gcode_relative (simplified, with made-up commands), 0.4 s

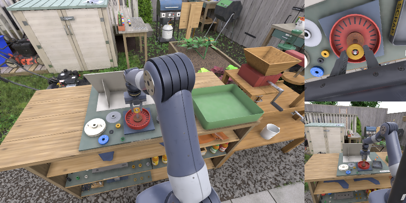R 547 111 124, 1 0 -100, -1 -100 0, 39. Base. Camera 21 136 690, 70 -15 -70, -22 -98 0

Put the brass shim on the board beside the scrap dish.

G91 G1 X-33.1 Y-46.6 Z12.3 A0.0 B0.0 C0.0 S0.0
